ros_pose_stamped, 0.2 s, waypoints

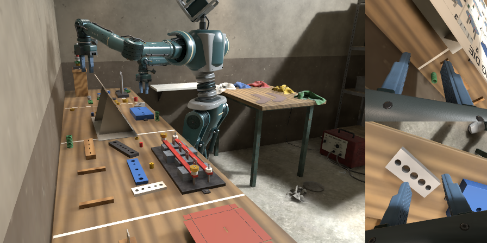R 462 35 962, -1 0 -100, -100 9 1, 44. L 353 569 1171, 1 -1 -100, -100 -7 -1, 44. Base. Camera -819 1463 1344, 53 -79 -30, -83 -56 1
right_pose: {position: {x: 0.4624, y: 0.0353, z: 0.9625}, orientation: {x: 0.676, y: -0.737, z: -0.003, w: 0.002}}
right_gripper: {position: 0.0436}
left_pose: {position: {x: 0.3533, y: 0.5694, z: 1.1713}, orientation: {x: 0.733, y: -0.680, z: 0.006, w: 0.000}}
left_gripper: {position: 0.0439}
base: {forward: 0.0000, left: 0.0000, turn_left: 0.000}

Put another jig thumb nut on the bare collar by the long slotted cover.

right_pose: {position: {x: 0.4628, y: 0.0346, z: 0.9620}, orientation: {x: 0.676, y: -0.737, z: -0.004, w: 0.003}}
left_pose: {position: {x: 0.3539, y: 0.5684, z: 1.1716}, orientation: {x: 0.733, y: -0.680, z: 0.005, w: 0.000}}
base: {forward: 0.0480, left: -0.0146, turn_left: -0.115}
